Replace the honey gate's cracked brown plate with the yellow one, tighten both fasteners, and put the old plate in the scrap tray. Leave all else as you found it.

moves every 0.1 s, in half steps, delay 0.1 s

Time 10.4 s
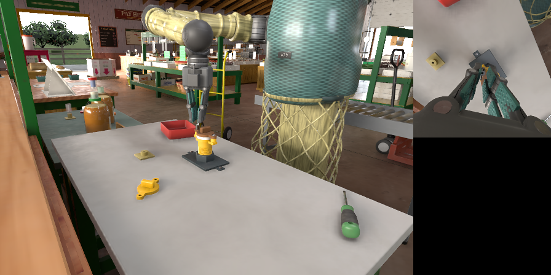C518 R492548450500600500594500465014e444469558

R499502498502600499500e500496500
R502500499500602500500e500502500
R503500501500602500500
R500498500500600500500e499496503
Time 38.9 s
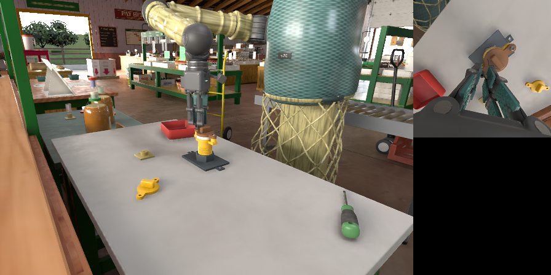C518 R492551450500600500473500404014e445463557

R502498499498394501500
R500500500500394500500e497508504
R500498500500394500500
R501500502500394500500e497510504
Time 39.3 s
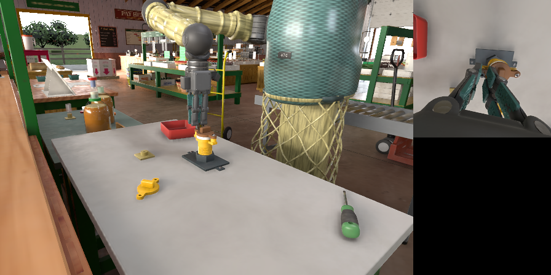C518 R492551450500600500549500413014e445464557

R502498499498396501500
R500500500500396500500e500506500
R500494500500422500500
R500484500500488500500
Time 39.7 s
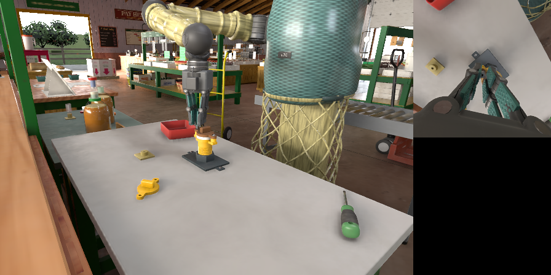C518 R492551450500600500596500474014e444465557

R502476499500548500500e498488505
R502486499500582500500e500496500
R500498500500598500500e500498500
R500502500500602500500
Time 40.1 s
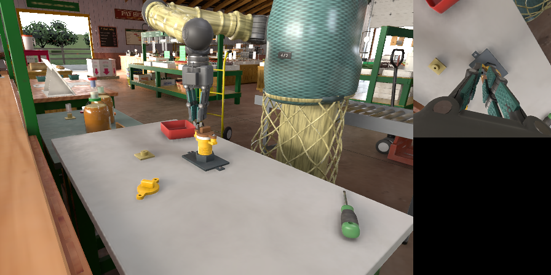C518 R492547450500600500589500454014e444463558

R502500499500604500500e503492496
R502498499500604500500
R500500500502604499500e499496503
R500500500502604499500
